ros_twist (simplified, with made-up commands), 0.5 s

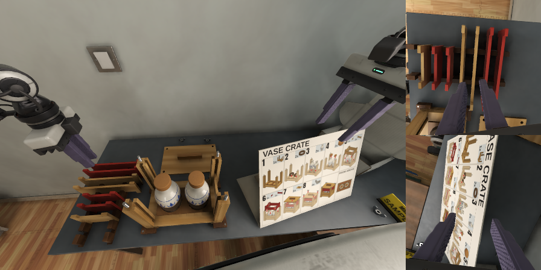R 341 -420 328, 0 0 -100, 100 6 0, 60. L 471 292 203, -1 0 -100, 100 8 -1, 22. Base. Head -12 46. Camera 149 -17 580, 68 -15 -72, -21 -98 0

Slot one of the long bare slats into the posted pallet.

right_twist: {linear: {x: 0.000, y: 0.000, z: 0.000}, angular: {x: 0.00, y: 0.00, z: 0.00}}
right_gripper: {position: 0.060}
left_twist: {linear: {x: 0.000, y: 0.003, z: -0.186}, angular: {x: 0.00, y: 0.00, z: -0.39}}
left_gripper: {position: 0.022}
cmd_vel: {linear: {x: 0.000, y: 0.000}, angular: {z: 0.000}}
head: {pan: 0.00, tilt: 0.00}
